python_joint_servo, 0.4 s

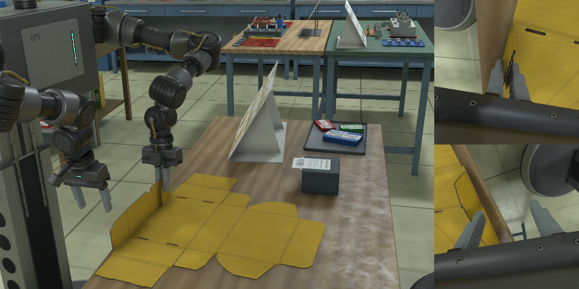R joints 90 34 -115 132 -60 -19 86, 368 -180 102, 2 17 -98, -99 -10 -4, 70. L joints 80 14 -108 109 -64 -20 97, 423 54 55, 6 -17 -98, 99 10 4, 10. Torso joints 794. Base. Camera 1185 -1060 726, -43 82 -37, 89 45 -3
right.servo_j([1.563, 0.585, -2.015, 2.299, -1.050, -0.333, 1.505])
right.gripper.move(0.070)
left.servo_j([1.394, 0.248, -1.883, 1.900, -1.114, -0.340, 1.687])
left.gripper.move(0.010)
torso.move(0.794)
base.move(0.000, 0.000, 0.000)

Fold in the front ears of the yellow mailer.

right.servo_j([1.440, 0.641, -2.026, 2.147, -0.978, -0.362, 1.284])
left.servo_j([1.394, 0.247, -1.883, 1.900, -1.116, -0.338, 1.687])
left.gripper.move(0.000)
